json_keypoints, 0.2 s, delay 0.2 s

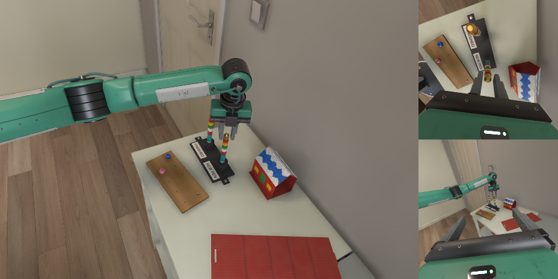R 447 -105 382, 45 88 -17, 89 -45 4, 110. L 776 416 163, 1 0 -100, 98 -21 1, 25. Base. Camera 557 -127 737, 20 67 -72, 97 -22 7
{"right": {"points": [393.4, -210.8, 401.8, 389.2, -76.2, 379.3, 505.3, -134.6, 384.7]}, "left": {"points": [775.4, 415.8, 282.5, 798.1, 411.3, 162.7, 754.4, 420.8, 162.4]}, "base": [0.0, 0.0, 0.000]}

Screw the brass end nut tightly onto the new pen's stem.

{"right": {"points": [393.2, -210.8, 401.7, 389.1, -76.3, 379.3, 505.1, -134.6, 384.8]}, "left": {"points": [776.6, 416.3, 281.4, 793.1, 430.2, 161.3, 758.4, 402.0, 161.6]}, "base": [-0.1, 0.0, 0.000]}
